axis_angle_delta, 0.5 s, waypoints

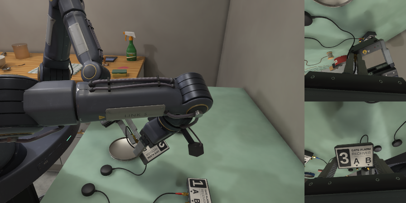R 548 -82 105, -43 30 -86, -57 -82 0, 84. L 505 -88 123, 66 -46 -60, 74 54 40, 8. Camera 640 -515 467, -18 87 -46, 98 21 1

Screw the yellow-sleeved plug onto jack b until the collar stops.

right position: 0.0 0.0 0.0; rotation: 0.19 -0.93 -0.32 0.1; gripper: 7.2
left position: 0.0 0.0 -0.1; rotation: 0.66 -0.46 -0.60 61.7; gripper: 0.0
